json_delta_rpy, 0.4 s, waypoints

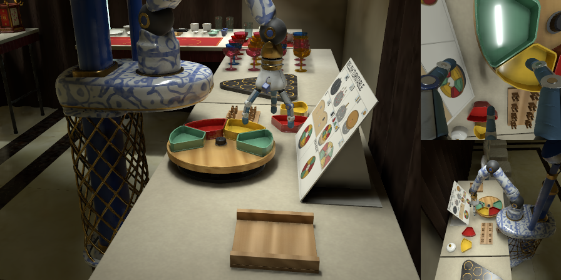R 433 -152 113, 0 -1 -100, -81 59 0, 134, tips 0 -75 146, 65 37 146, -65 38 147. Base. Camera 481 -1402 574, -17 90 -39, 99 17 -2

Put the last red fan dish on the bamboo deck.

{"arm": {"position": {"x": 29.5, "y": 109.0, "z": -2.2}, "rotation": {"roll": 0.7, "pitch": -0.1, "yaw": 30.4}, "grip": 0.95, "thumb": {"thumb_x": 0.0, "thumb_y": -0.4, "thumb_z": 0.1}, "index": {"index_x": 0.0, "index_y": -0.1, "index_z": 0.1}, "middle": {"middle_x": 0.1, "middle_y": 0.0, "middle_z": 0.1}}, "base": {"forward": -0.1, "left": 0.0, "turn_left": 0.0}}
